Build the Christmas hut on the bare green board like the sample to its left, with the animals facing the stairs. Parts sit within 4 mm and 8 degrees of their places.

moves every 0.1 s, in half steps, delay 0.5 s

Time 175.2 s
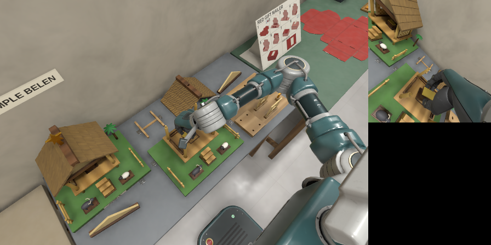C559 R502672341512599498426510567021t515528624i524564626m506565625r491540562l480538554e587624368

R501534498
R499514497
hold
hold
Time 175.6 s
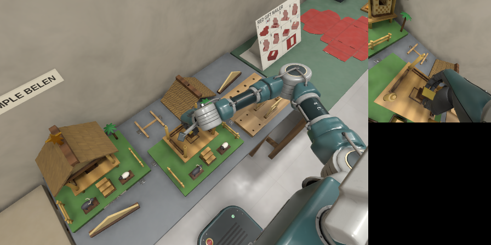C559 R506689352515599497437512577021t515528624i524564626m506565625r491540562l480538554e592632368

hold
hold
hold
R498496496
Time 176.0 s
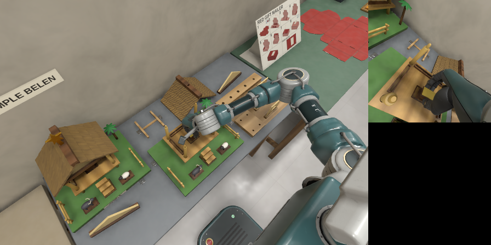C559 R507698354515599497438512578021t515528624i524564626m506565625r491540562l480538554e592635367

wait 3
R501500498499502502500
R501502498499502506500
R500504496500500507500
R500506496
R499508497
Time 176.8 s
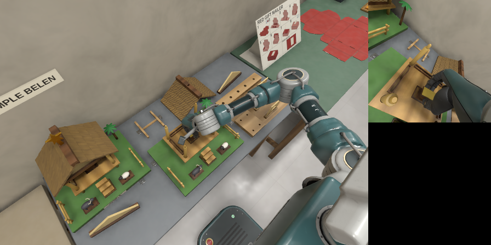C559 R506697353515599497438512578021t515528624i524564626m506565625r491540562l480538554e592635367

hold
R497504498
R494502499
R492502497501500503500
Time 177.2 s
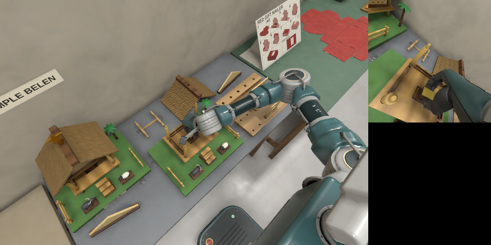C559 R506698353511599496438510578021t515528624i524564626m506565625r491540562l480538554e594636367

R498502496501500510500
R505504496502500515500
R511508497505500519500
R510508495505498519500
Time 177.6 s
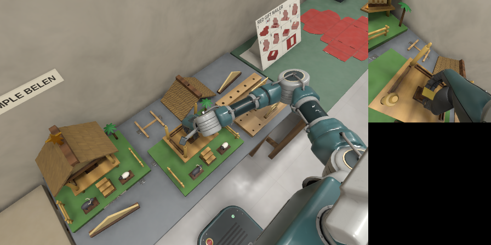C559 R506699353511599496438510578021t515528624i524564626m506565625r491540562l480538554e594637367

R508504495503498514500
R502500497501500506500
hold
hold
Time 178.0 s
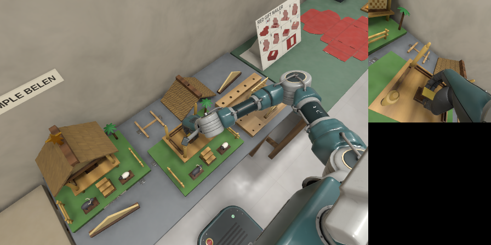C559 R506700353504600497438504578021t515528624i524564626m506565625r491540562l480538554e596638366

hold
R499498497t501511497i499494498m500495498l499500500
Rt500504499i500498499m500498499l499500500
R499498497t500499500i500501500m500501500l501500500
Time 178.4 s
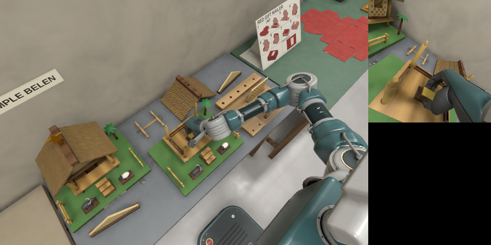C559 R507701353496600499437498578021t515528624i524564626m506565625r491540562l480538554e601640366

Rt500499500l501500500
Rt500499500i500502500m500502500
R499494497t500498500i500503500m500503500
R499480497t500495500i500507500m500506500l500500501
R501460498t501494500i500508500m500506500r500500502l500501503e504478505
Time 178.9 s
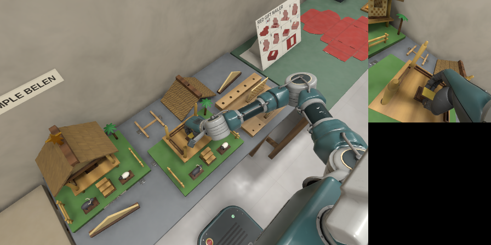C559 R507701353496600499437498578022t514528624i524564626m506565625r491540562l479538554e601640366

R504438500i500505500m500504500e509464508
R510424504r500500502l500500502e514456508
R525422516r500500502l500500501
R544426532l500500501
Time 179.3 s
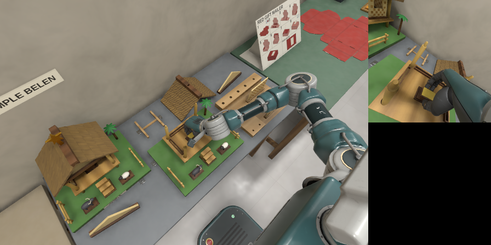C559 R506700353496600499437498578028t514525624i524567626m506568625r491540562l480538555e601639366

R560432547
R572442554501498498500l500501501
R580462561
R584482566499498497500t500501500l500501501
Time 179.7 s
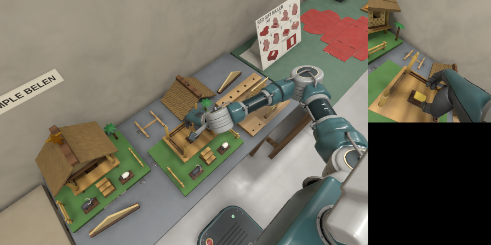C559 R508688354496600499437498578038t515520624i524573626m506573625r491540565l479538557e603633367

R587500568l500500501
R589510569500498500500
R589518569
R587522568501498498500
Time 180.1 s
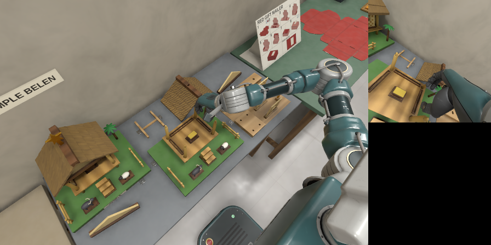C559 R521675365496600499437498577039t515520624i524573626m506573625r491540566l479539559e618625366

R585522567
R585522567501498498500
R587520568501498498500
R588520567
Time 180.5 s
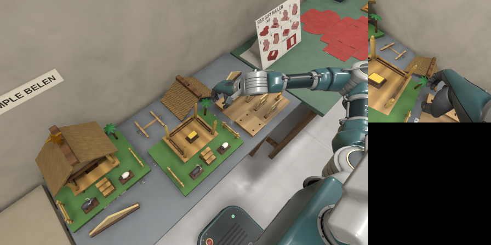C559 R539675381497600499436499577038t515521624i524573626m506573625r491540566l479539560e638621358

R588520567
R588522567501498498500
R587522568
R585522567501498498500
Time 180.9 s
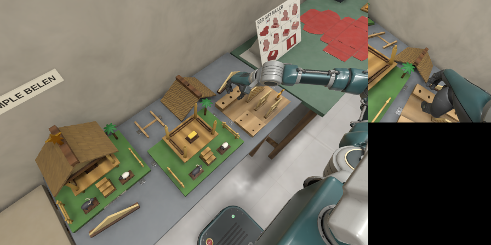C559 R557680396498600499435499576038t515521624i524573626m506573625r491540566l479539560e650619350

R584520566
R578520560501498498500
R560526547
R542532531
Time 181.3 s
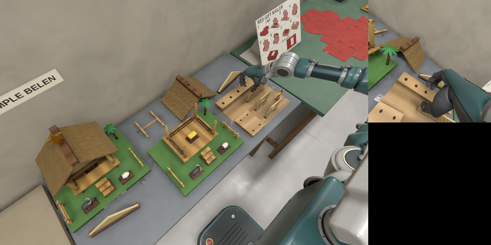C559 R575685411499600499434500575038t515521624i524573626m506573625r491540566l479539560e656617344

R522532514
R508526503
R501514498
hold
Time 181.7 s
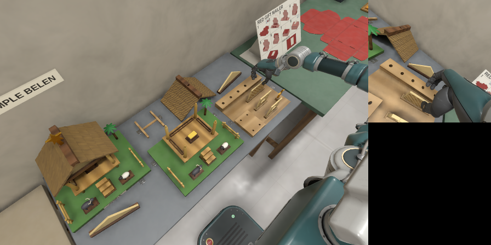C559 R592689425499600499433500574038t515521624i524573626m506573625r491540566l479539560e656617344

hold
R499498494
R499500494t500503500i500496500m500497500
R498508496t500505500i500493500m500495500
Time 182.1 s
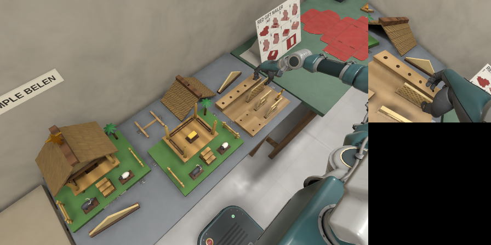C559 R596696429499600499433500574038t515521624i524573626m506573625r491540566l479539560e655619346

R498516496m500495500
R498526496t500504500i500493500m500495500
R500530496t500504500i500493500m500495500
R500524496t500504500i500493500m500495500
R499512497t500504500i499493499m500495500
R498504496t500505500i499493499m500495500
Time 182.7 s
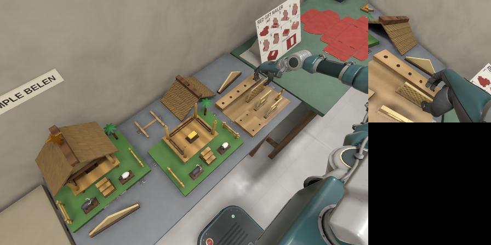C559 R596697429500600500433500574032t515523624i524570626m506571625r491540566l479539560e654619346

Rt500505500i500494500m500495500
Rt499505500i500495500m500495500
Rt499505500i500495500m500495500
Rt500505500m500495500
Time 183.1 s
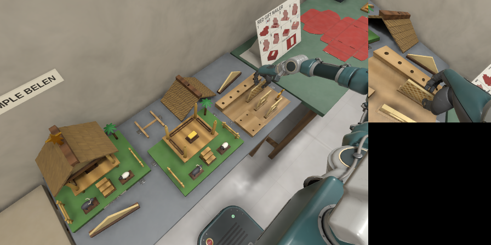C559 R596703429500600499433500574020t515528624i524561626m506564625r491540566l479539560e653620347

Rt500500499i500499500m500495500
Rt500503499i499497499m500499500
Rt501509497i499494498m500498498r499500499l500500499
Rt501516495i498492497m500496497r499500497l501500497
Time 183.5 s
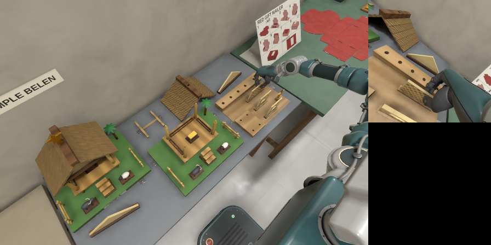C559 R596704428500600499433500574008t515533625i524554626m506558625r491540566l479539560e653621347

Rt502518494i498491496m500494496
Rm499495497r500500497l501501497
Ri497490496r500500497l501500497
Rl500500498
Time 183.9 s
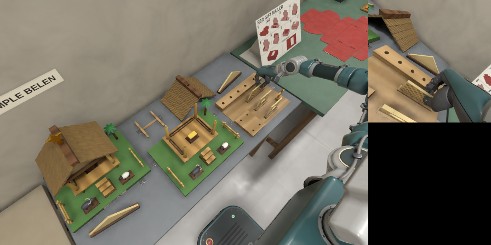C559 R596704429499600500433500574004t515534625i524552626m506553626r491540566l479539560e653621347

Rr500500497l500500498
Rl501499500
Ri498492497
hold
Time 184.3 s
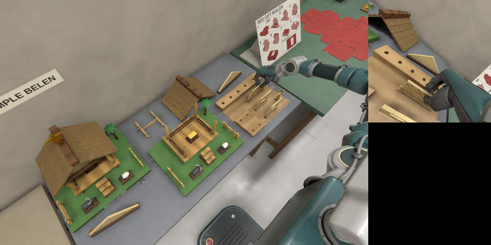C559 R596704429499600499433500574001t515536624i525552626m506553624r490540562l479539556e653621347

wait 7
R499490497
R500480496
R500472496
R496466495
R491452492
R481442486
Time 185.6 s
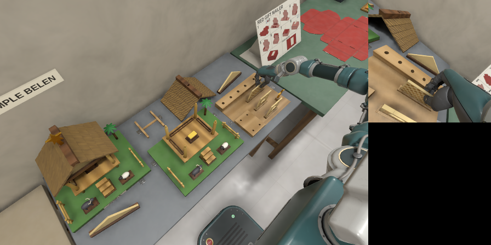C559 R596704429499600499433500574001t515536624i525552626m506553624r490540560l480538555e653621347

R460442470503500502500
R438448456505500503500
R419450445505500503500
R412452441505502503500
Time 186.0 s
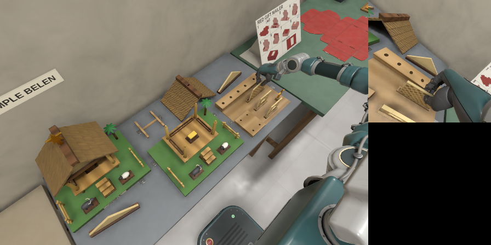C559 R596699428499600500433500574001t515537624i525552626m506554624r490540560l480538555e654619346

R409450441505502503500
R409450441505502503500
R410450440507500504500
R410452440507500504500
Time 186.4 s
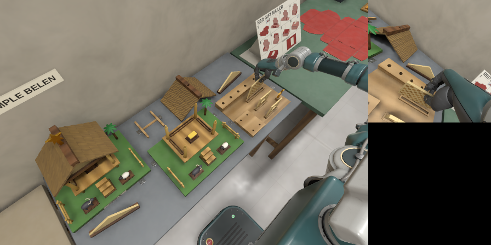C559 R588688423498600502433498574001t515537624i525552626m506554624r490540560l480538555e657617344

R410452440504502505500
R410452440504502505500
R410450440505500503500e458508537
R410452440505500503500
